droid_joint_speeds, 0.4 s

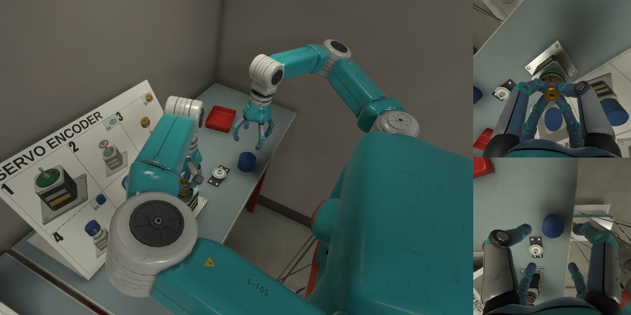R joints 88 69 -67 119 102 -92 -65, 405 -235 139, -1 0 -100, -70 72 1, 84, tips 0 -49 123, 49 0 123, 0 49 123, -49 0 123. L joints 104 27 -82 77 -77 85 168, 492 14 113, 0 0 -100, -14 99 0, 16, tips 0 15 122, 16 0 122, 0 -15 122, -14 0 123. Torso joints 330. Base. Camera 250 383 644, 21 -69 -69, -90 -42 14

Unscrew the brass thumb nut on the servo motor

[0.00, 0.00, 0.00, 0.00, 0.00, 0.00, 0.00, 0.34, 0.000, 0.000, 0.000, 0.000, 0.000, 0.000, 0.000, 0.000, 0.000, 0.000, 0.000, 0.000, 0.00, 0.00, 0.00, 0.00, 0.00, 0.00, -0.03, 0.96, 0.000, 0.092, 0.080, 0.115, 0.000, 0.128, 0.000, -0.110, 0.120, -0.116, 0.000, 0.133, 0.000, 0.000, 0.000, 0.000]
